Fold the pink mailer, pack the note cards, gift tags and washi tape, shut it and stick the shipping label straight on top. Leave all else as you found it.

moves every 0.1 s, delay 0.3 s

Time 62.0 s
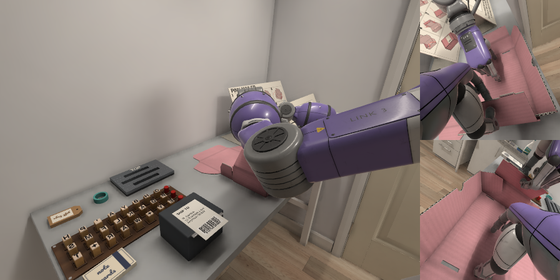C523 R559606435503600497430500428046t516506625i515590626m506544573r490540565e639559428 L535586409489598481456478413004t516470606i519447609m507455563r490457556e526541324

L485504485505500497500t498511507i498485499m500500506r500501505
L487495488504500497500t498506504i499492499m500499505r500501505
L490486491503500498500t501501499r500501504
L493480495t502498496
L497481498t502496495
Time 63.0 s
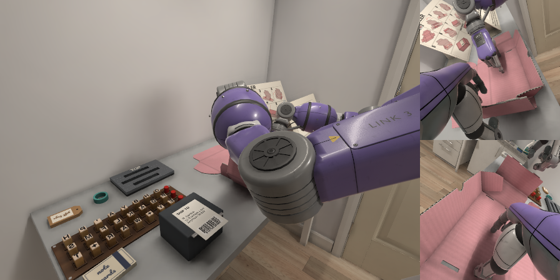C523 R559606434503600497430500428046t516506625i515590626m506544573r490540565e639559428 L525578399495599490455489411030t516484607i516422607m507456574r490459566e522538311

R503499500t499494500i500504500m500500501 L503498505502497501500
R503487502499501500500t500492500i501505500r500500501 L507495508504495502500
R499483508497506505500i500504500m500500501 L510493509504493502500
R497491514496511508500t500497499m500500501r500500501 L511493508504493502500
R496498517495514510500 L510494508505493503500
R496499519495515511500 L510494509505493503500
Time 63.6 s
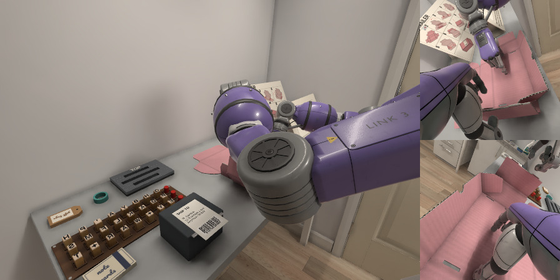C523 R560603435502600496429499430055t515499625i515594626m506544573r490540565e641559429 L527576401494600494461492408029t516484607i516422607m507456574r490459566e522538311

R497500518495515510500 L510494508504494502500
R497500518494515510500 L510494508504494502500
R496500518494514511500 L506497505503496501500
R496500516496513510500
R498501509498508506500
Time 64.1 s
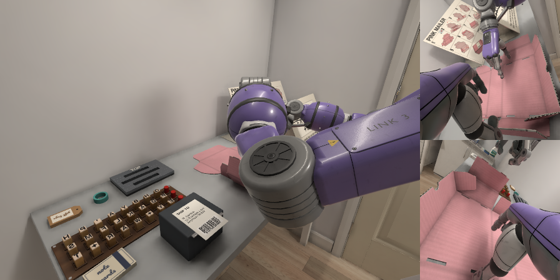C523 R557601446479597489414476455058t515497624i514596626m506544574r490540566e648562427 L533572406489599502475499403029t516484607i516422607m507456574r490459566e523540311

hold
hold
hold
hold
hold
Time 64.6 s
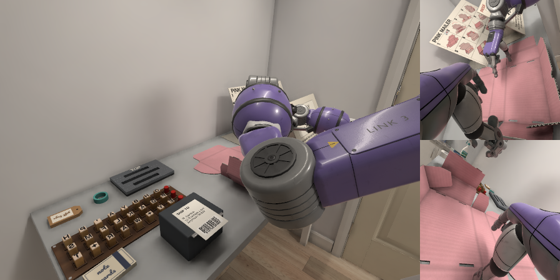C523 R556601450468594488412466467058t515497624i514596626m506544574r490540566e650565424 L534571407489599503476500403029t516484607i516422607m507456574r490459566e523540311

L501501499
hold
L500500499
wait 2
Rt501500500i501500500
Rt516509502i502507498m500500505r500500502
Rt546535495i504521492m498511532r500499516
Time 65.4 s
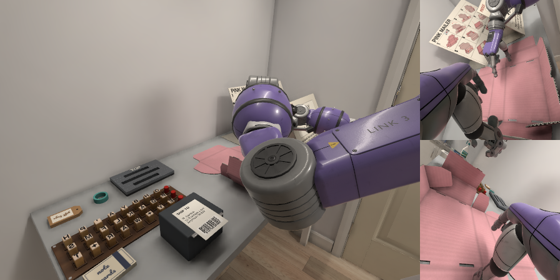C523 R556601450468594488412466466058t515497624i515596626m506544574r490540566e650565424 L534571406489599503476500403029t516484607i516422607m507456574r490459566e523540311

Rt557563478i508539479m497554551r497525547
Rt539581459i509537476m498598530r493576547
Rt500576454i508524482m500598495r493598519
Rr495582484
Rt483520488i502503496m501512491r499530485
Rt492504500i501497503m500491507r500506494
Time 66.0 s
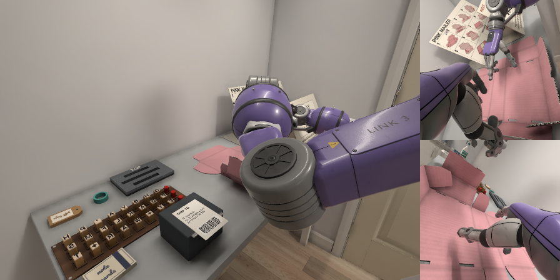C523 R556601450468594488412466467040t577581588i525639602m504632619r484606620e650565424 L534571406489599503476500403029t516484607i516422607m507456574r490459566e523540311

Rt494494509i502490509m500444522r502472516
Rt489487515i502479517m501403494r505423509
Rt481481515i502475517m501406454r507402470
Rt479483510i501481512m499447438r506429444
Rt485488507i500487506m499488459r503474447
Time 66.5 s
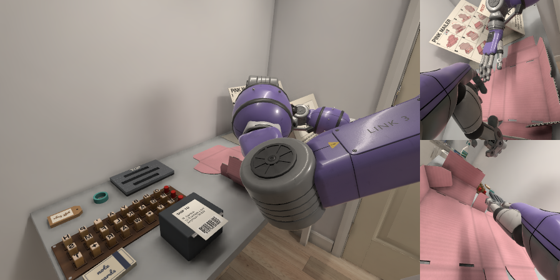C523 R556601450468594488412466467012t556598582i528635606m505616625r484624613e650565424 L534571406489599503476500403029t516484607i516422607m507456574r490459566e523540311

Rt492496501m501500486
Rt498498500i500497501m500500496r500501492
R500502500t500499500
R500511499499501501500t500499500
R500521499499501502500t500499500
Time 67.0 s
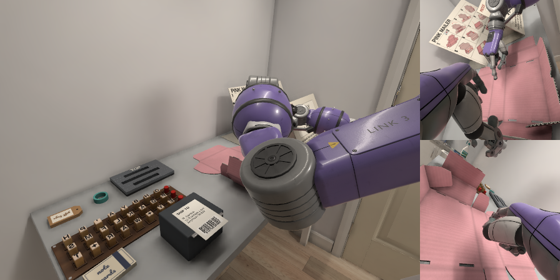C523 R556601450468594488412466466000t533579595i529610621m505540565r490537560e650565424 L534571406489599503476500403029t516484607i516422607m507456574r490459566e523540311

R500526500499500502500
R500525500499500502500
R500518500
R501512500
R500509500
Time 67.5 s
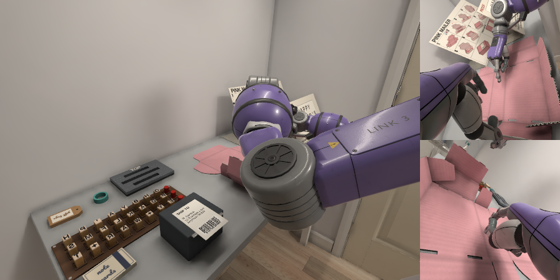C523 R556610450465593487413463468000t533578595i529610621m505540564r490538559e648566422 L534571406489599503476500403029t516484607i516422607m507456574r490459566e523540311

R499508499
R495506494
R491505489i499498501
R489505486
R489505485i500497501
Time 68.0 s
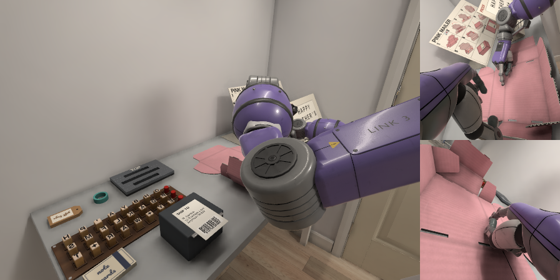C523 R555615450464592487413461468000t533579594i529612621m505540564r490538559e647567420 L534571406489599503476500403029t516484607i516422607m507456574r490459566e523540311

R489505485i500496501
R488504485t500498502i501496502
R489504485i501496502
R489505485i501495502
R489505485
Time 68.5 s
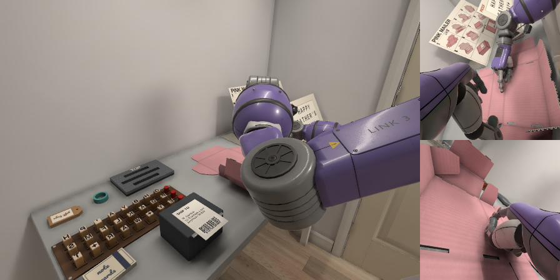C523 R549615444464592486413461468000t533579593i528611620m505540564r490538559e644568418 L534571406489599503476500403029t516484607i516422607m507456574r490459566e523540311

R489505486i501495502
R493505491
Ri501495502
Rt500498502
hold
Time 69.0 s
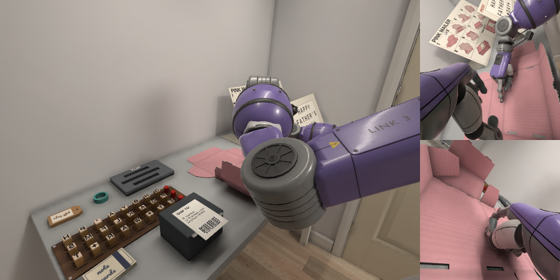C523 R543614437463592486414461469000t533579594i528611621m505540564r490538559e641569415 L534571406489599503476500403029t516484607i516422607m507456574r490459566e523540311

R499505497i501495501
R495505492
R491506487i501495501
R489506485
R488506484i501495502
R488506484i501494502
R489506485
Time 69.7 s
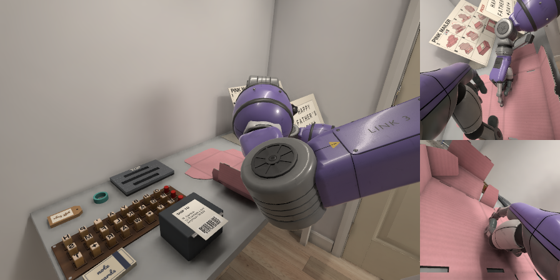C523 R540614433463592486414461469000t533578594i529609621m505540564r490538559e639570414 L534571406489599503476500403029t516484607i516422607m507456574r490459566e523540311

R494506490i501495502
Ri501497502
R500506497t500500501
hold
hold
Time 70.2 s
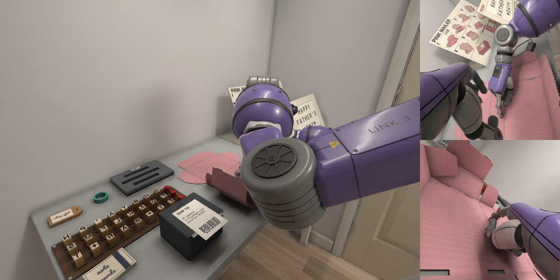C523 R535614429463592486414461469000t533578595i529609622m505540564r490538559e637570411 L534571406489599503476500403029t516484607i516422607m507456574r490459566e523540311

hold
R505488500
R510469502i500496501
R514459504t500500499i499500500e520497516
R518460504i499503499e521496515
